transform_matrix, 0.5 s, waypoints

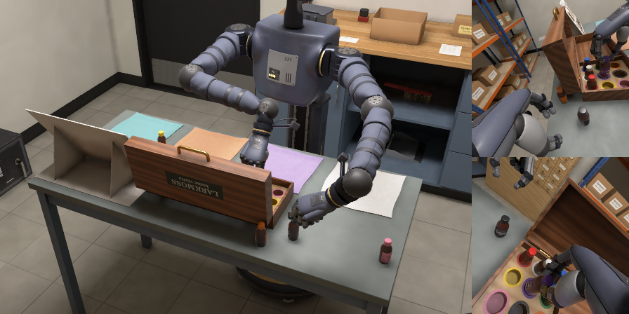R 499 146 921, 0 0 -100, 99 17 0, 12, tips 15 32 124, 24 59 125, 6 59 125, -10 43 56, -22 42 51. L 617 389 946, -26 -18 -95, -57 82 0, 36, tips 15 -21 124, 23 -72 125, 7 -73 126, -10 -40 66, -21 -39 60. Base. Camera 1613 859 1885, -67 -49 -56, -58 82 -1
right matrix: -0.168 0.986 -0.002 0.499 0.986 0.168 -0.001 0.146 0.000 -0.002 -1.000 0.921; gripper: 0.012; thumb: 0.015 0.032 0.124; index: 0.024 0.059 0.125; middle: 0.006 0.059 0.125; ring: -0.010 0.043 0.056; little: -0.022 0.042 0.051
left matrix: -0.779 -0.573 -0.255 0.617 -0.545 0.820 -0.176 0.389 0.310 0.002 -0.951 0.946; gripper: 0.036; thumb: 0.015 -0.021 0.124; index: 0.023 -0.072 0.125; middle: 0.007 -0.073 0.126; ring: -0.010 -0.040 0.066; little: -0.021 -0.039 0.060
base: 0.000 0.000 0.000

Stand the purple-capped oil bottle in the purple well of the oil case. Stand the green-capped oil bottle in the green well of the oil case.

right matrix: -0.168 0.986 -0.001 0.499 0.986 0.168 -0.001 0.146 -0.001 -0.001 -1.000 0.900; gripper: 0.000; thumb: 0.015 0.049 0.119; index: 0.023 0.050 0.122; middle: 0.006 0.052 0.122
left gripper: 0.037; little: -0.022 -0.039 0.059
